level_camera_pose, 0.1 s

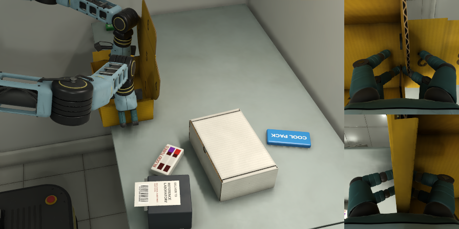R -152 997 1045, -1 100 3, -23 -3 97, 5, tips 19 -12 108, 19 10 107, -19 10 107, -19 -12 108. L -203 988 1275, -20 98 -4, -17 0 98, 57, tips 18 43 129, 19 -30 130, -19 -7 124, -19 7 124. Base. Camera 1003, -1 68 73, 100 1 0
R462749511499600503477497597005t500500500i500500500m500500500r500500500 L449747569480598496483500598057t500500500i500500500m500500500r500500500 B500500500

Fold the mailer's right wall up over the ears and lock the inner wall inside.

R462751511499600503477497597000t500501499i500496498m500496497r500503497 L449750569478597496483500599057m500512496r500488495
